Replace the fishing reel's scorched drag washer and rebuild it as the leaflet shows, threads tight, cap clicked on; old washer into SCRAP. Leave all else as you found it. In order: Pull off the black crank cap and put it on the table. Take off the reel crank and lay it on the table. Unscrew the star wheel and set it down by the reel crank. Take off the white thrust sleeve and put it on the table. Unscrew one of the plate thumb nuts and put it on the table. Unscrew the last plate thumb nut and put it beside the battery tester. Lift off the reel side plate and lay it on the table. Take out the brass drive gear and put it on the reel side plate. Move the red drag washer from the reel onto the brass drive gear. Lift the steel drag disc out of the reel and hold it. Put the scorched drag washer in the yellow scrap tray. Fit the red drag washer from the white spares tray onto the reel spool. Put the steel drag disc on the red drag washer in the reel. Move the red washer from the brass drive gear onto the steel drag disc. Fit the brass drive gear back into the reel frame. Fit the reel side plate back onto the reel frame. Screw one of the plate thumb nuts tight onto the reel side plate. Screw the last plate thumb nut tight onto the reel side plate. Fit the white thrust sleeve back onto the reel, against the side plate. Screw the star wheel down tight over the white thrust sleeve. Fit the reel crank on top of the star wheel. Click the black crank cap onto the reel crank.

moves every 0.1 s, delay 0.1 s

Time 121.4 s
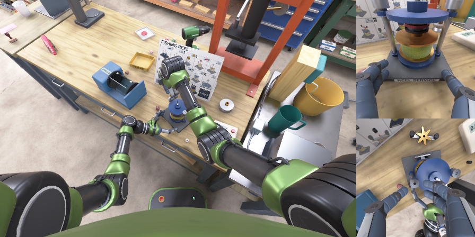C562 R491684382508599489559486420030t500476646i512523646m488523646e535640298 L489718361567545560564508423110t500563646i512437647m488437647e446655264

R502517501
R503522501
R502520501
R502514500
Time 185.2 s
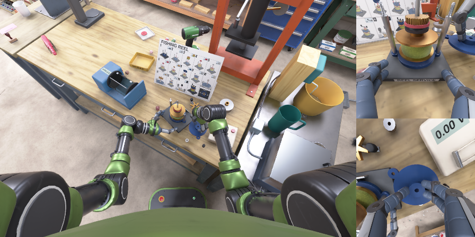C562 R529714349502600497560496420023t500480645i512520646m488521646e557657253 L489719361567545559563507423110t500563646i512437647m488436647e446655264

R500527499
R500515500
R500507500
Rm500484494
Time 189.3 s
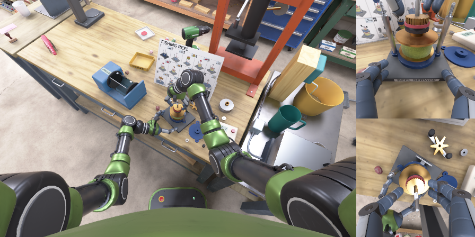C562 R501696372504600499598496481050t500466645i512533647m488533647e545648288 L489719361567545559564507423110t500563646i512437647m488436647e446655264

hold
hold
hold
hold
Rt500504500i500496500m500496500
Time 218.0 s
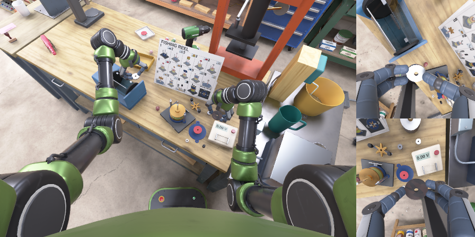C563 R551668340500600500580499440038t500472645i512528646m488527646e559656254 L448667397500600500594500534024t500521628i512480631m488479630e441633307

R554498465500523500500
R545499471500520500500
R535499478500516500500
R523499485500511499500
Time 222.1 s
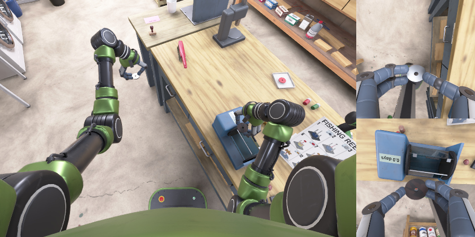C563 R572667328500600500558500418038t500472645i512528646m488527646e555656248 L448667398500600500594500534024t500521628i512480631m488479630e439633310

B555508536
B556508537
B557508538
B557508537
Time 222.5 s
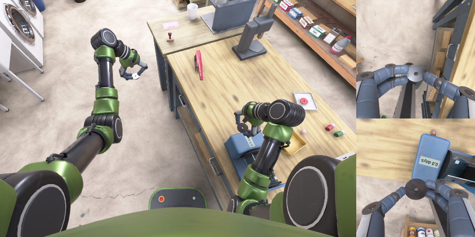C563 R572667328500600500558500418038t500472645i512528646m488527646e555656248 L447667397500600500594500534024t500521628i512480631m488479630e439633310

B556508536
B553507535
B550507533
B547506531
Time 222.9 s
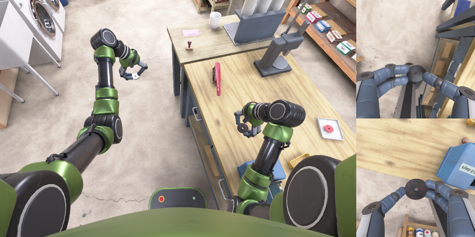C563 R572667327500600500558499418038t500472645i512528646m488527646e556656247 L448667397500600500594500534024t500521628i512480631m488479630e439633309

B543506528
B538505525
Rt500513497m500489497 B533504521
B527503517
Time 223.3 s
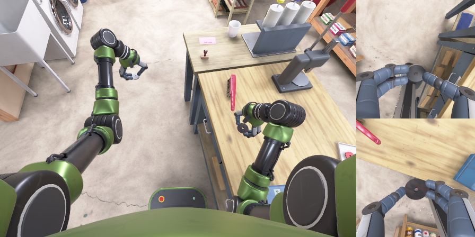C563 R572667327500600499558499418038t500472645i512528646m488527646e556656243 L448667397500600500594500534024t500521628i512480631m488479630e440633307

B520502513
B513502509
B506501505
hold
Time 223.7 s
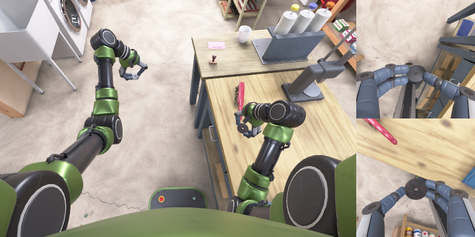C563 R572667327500600499558499418038t500472645i512528646m488527646e556656243 L448667396500600500594500534024t500521628i512480631m488479630e440633306

hold
hold
hold
hold
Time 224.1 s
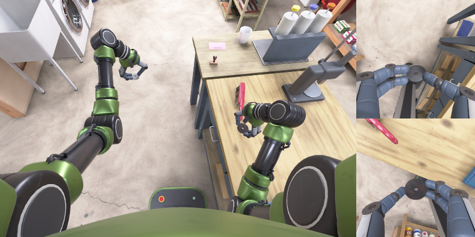C563 R572667328500600500558500418038t500472645i512528646m488527646e556656245 L448667397500600500594500534024t500521628i512480631m488479630e440633308

hold
hold
hold
hold
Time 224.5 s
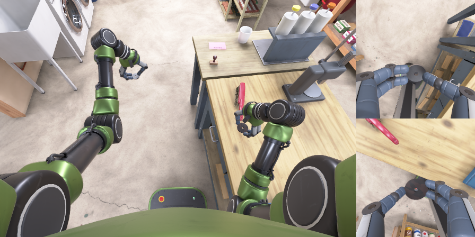C563 R572667327500600500558500418038t500472645i512528646m488527646e556656244 L448667397500600500594500534024t500521628i512480631m488479630e441633307

R509499490501503499500
R519499482501507499500 Lt500491495i500505499
R533503471502513498500
R542507462502517497500
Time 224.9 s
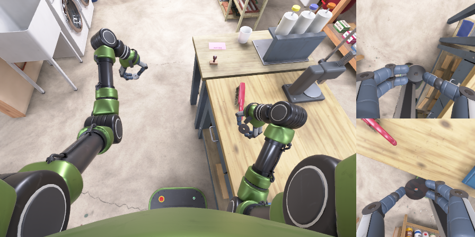C563 R575667325501600500554500416038t500472645i512528646m488527646e554656241 L448667397500600500594500534024t500520628i512479631m488479631e440633308

R549511455502520495500
R551513452502522495500
R552515452502524494500
R552516453501525495500
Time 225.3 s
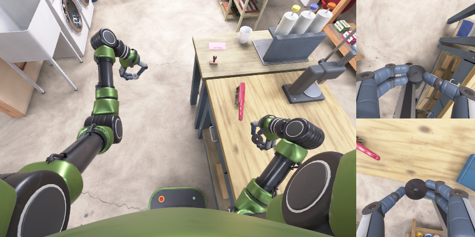C563 R588670314504600502538501408038t500472645i512528646m488527646e547655235 L448667397500600500594500534024t500520628i512479632m488479631e440633308

R552517453500525494500
R552517454500525494500
R552518453500525494500
R552518452499524494500
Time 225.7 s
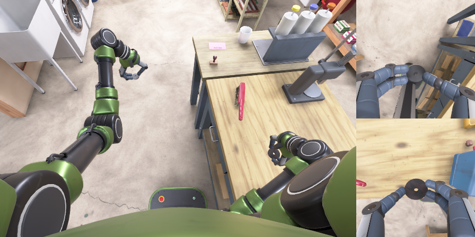C563 R607676298511599502509501400038t500472645i512528646m488527646e536653236 L448667397500600500594500534024t500520628i512479632m488479631e441633308

R553519452499524494500
R553519452499523494500
R554519452498522494500
R554519452498520495500
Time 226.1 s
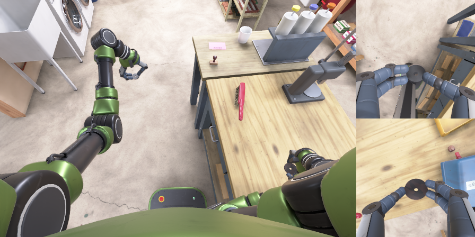C563 R621681286515599499487501401038t500472645i512528646m488527646e534653240 L448667397500600500594500534024t500520628i512479632m488479631e441633308

R554519452497519495500
R554520452497517495500
R554520452497516495500
R554521453497514494500
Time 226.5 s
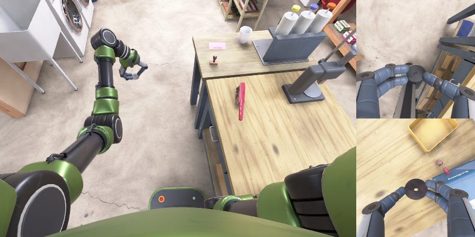C563 R638687272519598493466500406038t500472645i512528646m488527646e539655247 L448667397500600500594500534024t500520628i512479632m488479631e440633308

R554521453497513495500
R553522453496512495500
R553523454496510495500
R551524455496509495500 Lt500492496i500506497
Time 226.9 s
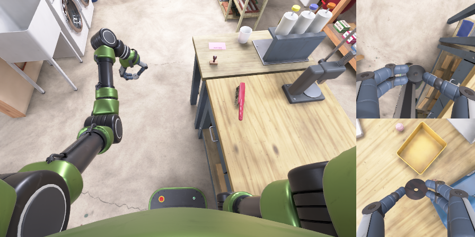C563 R657694256523596486452499412038t500472645i512528646m488527646e552656250 L448667397500600500594500534024t500520628i512479632m488479631e440633308

R548525458497507496500
R542524463497506496500
R532522471497504497500
R522519480498503497500
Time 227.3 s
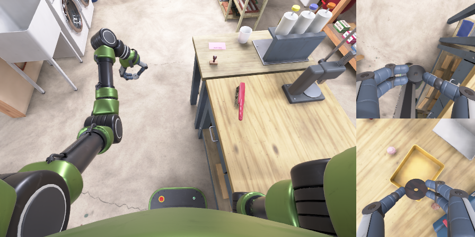C563 R671702243525595481445498417038t500472645i512528646m488527646e563656249 L448667397500600500594500534024t500520628i512479631m488479631e440633308

R512513488
hold
hold
hold
